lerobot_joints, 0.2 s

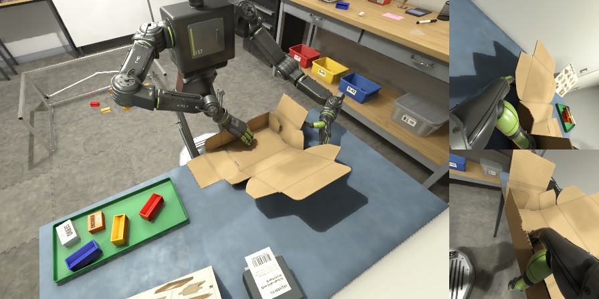R joints 83 37 -108 107 72 -37 29, 419 -38 24, -19 6 -98, 62 78 -8, 96, tips 15 -8 123, 21 106 124, 4 106 125, -12 107 122, -28 104 102. L joints 43 23 -18 43 107 -67 10, 616 168 80, -15 -99 -8, -95 12 29, 96, tips 12 37 105, 21 -123 113, 4 -124 114, -12 -124 110, -29 -119 90. Torso joints 404. Base. Camera 1060 -405 760, -61 29 -74, 47 88 -4
{"right_j1.pos": 82.6, "right_j2.pos": 37.2, "right_j3.pos": -107.8, "right_j4.pos": 106.7, "right_j5.pos": 71.7, "right_j6.pos": -36.9, "right_j7.pos": 28.6, "right_grip.pos": 100, "right_thumb_x.pos": 15.3, "right_thumb_y.pos": -8.0, "right_thumb_z.pos": 123.5, "right_index_x.pos": 20.8, "right_index_y.pos": 106.0, "right_index_z.pos": 123.8, "right_middle_x.pos": 3.9, "right_middle_y.pos": 106.4, "right_middle_z.pos": 125.2, "right_ring_x.pos": -12.2, "right_ring_y.pos": 106.7, "right_ring_z.pos": 121.7, "right_little_x.pos": -28.1, "right_little_y.pos": 104.4, "right_little_z.pos": 102.2, "left_j1.pos": 43.2, "left_j2.pos": 23.3, "left_j3.pos": -18.4, "left_j4.pos": 43.3, "left_j5.pos": 106.9, "left_j6.pos": -66.7, "left_j7.pos": 10.4, "left_grip.pos": 100, "left_thumb_x.pos": 12.2, "left_thumb_y.pos": 37.1, "left_thumb_z.pos": 105.1, "left_index_x.pos": 21.1, "left_index_y.pos": -122.8, "left_index_z.pos": 112.8, "left_middle_x.pos": 3.8, "left_middle_y.pos": -123.9, "left_middle_z.pos": 114.3, "left_ring_x.pos": -12.3, "left_ring_y.pos": -124.3, "left_ring_z.pos": 110.1, "left_little_x.pos": -28.8, "left_little_y.pos": -119.2, "left_little_z.pos": 90.2, "t1.pos": 403.7, "forward.pos": 0.0, "left.pos": 0.0, "turn_left.pos": 0.0}

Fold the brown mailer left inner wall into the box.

{"right_j1.pos": 82.3, "right_j2.pos": 36.0, "right_j3.pos": -108.6, "right_j4.pos": 105.1, "right_j5.pos": 73.9, "right_j6.pos": -38.3, "right_j7.pos": 27.6, "right_grip.pos": 100, "right_thumb_x.pos": 14.8, "right_thumb_y.pos": -7.4, "right_thumb_z.pos": 123.0, "right_index_x.pos": 20.7, "right_index_y.pos": 105.8, "right_index_z.pos": 123.8, "right_middle_x.pos": 1.0, "right_middle_y.pos": 105.5, "right_middle_z.pos": 126.8, "right_ring_x.pos": -12.2, "right_ring_y.pos": 106.6, "right_ring_z.pos": 121.8, "right_little_x.pos": -28.2, "right_little_y.pos": 104.3, "right_little_z.pos": 102.2, "left_j1.pos": 41.2, "left_j2.pos": 22.8, "left_j3.pos": -17.8, "left_j4.pos": 47.2, "left_j5.pos": 107.6, "left_j6.pos": -67.1, "left_j7.pos": 9.6, "left_grip.pos": 100, "left_thumb_x.pos": 12.2, "left_thumb_y.pos": 36.6, "left_thumb_z.pos": 106.2, "left_index_x.pos": 21.0, "left_index_y.pos": -121.8, "left_index_z.pos": 113.3, "left_middle_x.pos": 3.9, "left_middle_y.pos": -122.9, "left_middle_z.pos": 114.7, "left_ring_x.pos": -12.2, "left_ring_y.pos": -123.3, "left_ring_z.pos": 110.6, "left_little_x.pos": -28.7, "left_little_y.pos": -119.7, "left_little_z.pos": 89.9, "t1.pos": 403.3, "forward.pos": 0.1, "left.pos": 0.0, "turn_left.pos": 0.0}
